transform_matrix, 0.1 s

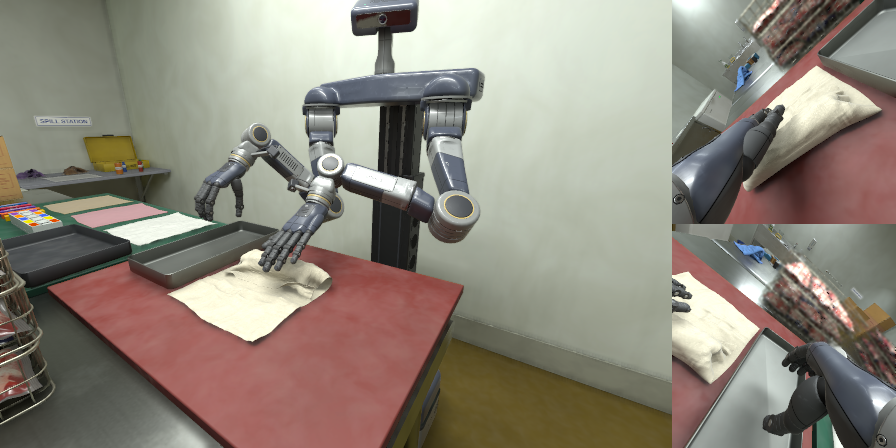R 504 -208 989, 14 0 -99, 99 3 14, 76, tips 15 1 124, 21 92 125, 4 92 125, -13 92 121, -27 94 107. L 490 32 909, 11 5 -99, -99 -4 -12, 30, tips 56 -104 74, 27 -143 97, 4 -153 102, -18 -144 98, -40 -123 85. Base. Camera 950 473 1206, -77 -56 -31, -58 81 0
right matrix: -0.031 0.990 0.141 0.504 1.000 0.031 0.000 -0.208 -0.004 0.141 -0.990 0.989; gripper: 0.076; thumb: 0.015 0.001 0.124; index: 0.021 0.092 0.125; middle: 0.004 0.092 0.125; ring: -0.013 0.092 0.121; little: -0.027 0.094 0.107
left matrix: 0.049 -0.992 0.115 0.490 -0.998 -0.043 0.053 0.032 -0.048 -0.117 -0.992 0.909; gripper: 0.030; thumb: 0.056 -0.104 0.074; index: 0.027 -0.143 0.097; middle: 0.004 -0.153 0.102; ring: -0.018 -0.144 0.098; little: -0.040 -0.123 0.085
base: 0.000 0.000 0.000

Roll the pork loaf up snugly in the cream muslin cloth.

right matrix: -0.014 0.985 0.173 0.492 1.000 0.015 -0.003 -0.229 -0.005 0.173 -0.985 0.991; gripper: 0.075; thumb: 0.015 0.002 0.124; ring: -0.013 0.093 0.121
left matrix: 0.053 -0.991 0.120 0.489 -0.998 -0.047 0.051 0.030 -0.045 -0.122 -0.991 0.888; gripper: 0.029; thumb: 0.056 -0.103 0.074; ring: -0.018 -0.145 0.098
